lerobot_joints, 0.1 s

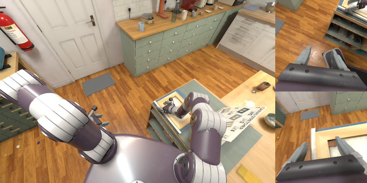R joints 4 71 35 67 126 46 7, 538 -88 45, 54 55 -64, 71 -70 0, 94. L joints 71 20 45 127 97 35 -22, 235 307 212, 50 -28 -82, -50 -87 -1, 66. Torso joints 878. Base. Camera 13 18 925, 57 14 -81, 23 -97 0
{"right_j1.pos": 3.5, "right_j2.pos": 71.2, "right_j3.pos": 35.2, "right_j4.pos": 67.1, "right_j5.pos": 126.4, "right_j6.pos": 46.1, "right_j7.pos": 6.8, "right_grip.pos": 100, "left_j1.pos": 71.1, "left_j2.pos": 19.9, "left_j3.pos": 44.7, "left_j4.pos": 127.4, "left_j5.pos": 97.0, "left_j6.pos": 34.7, "left_j7.pos": -21.8, "left_grip.pos": 70, "t1.pos": 878.2, "forward.pos": 0.0, "left.pos": 0.0, "turn_left.pos": 0.0}

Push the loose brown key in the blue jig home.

{"right_j1.pos": 2.9, "right_j2.pos": 70.9, "right_j3.pos": 35.9, "right_j4.pos": 67.5, "right_j5.pos": 127.7, "right_j6.pos": 46.4, "right_j7.pos": 6.2, "right_grip.pos": 100, "left_j1.pos": 71.1, "left_j2.pos": 19.9, "left_j3.pos": 44.6, "left_j4.pos": 127.5, "left_j5.pos": 97.0, "left_j6.pos": 34.7, "left_j7.pos": -21.7, "left_grip.pos": 70, "t1.pos": 878.1, "forward.pos": 0.0, "left.pos": 0.0, "turn_left.pos": 0.0}
